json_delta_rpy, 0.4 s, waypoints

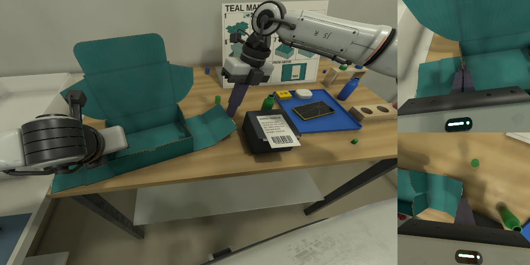R 497 -240 47, -2 21 -98, 6 -98 -21, 0. L 483 130 19, 59 4 -81, 7 -100 0, 3. Base. Head -17 49. Camera 143 -23 405, 63 -19 -75, -29 -96 0

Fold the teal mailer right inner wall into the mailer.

{"right": {"position": {"x": -0.4, "y": 24.1, "z": 33.7}, "rotation": {"roll": 17.7, "pitch": 1.1, "yaw": 0.6}, "grip": 0.31}, "left": {"position": {"x": -1.0, "y": -0.9, "z": -13.8}, "rotation": {"roll": -0.1, "pitch": 1.4, "yaw": -0.1}, "grip": 0.00}, "base": {"forward": 0.0, "left": -0.1, "turn_left": 0.0}}
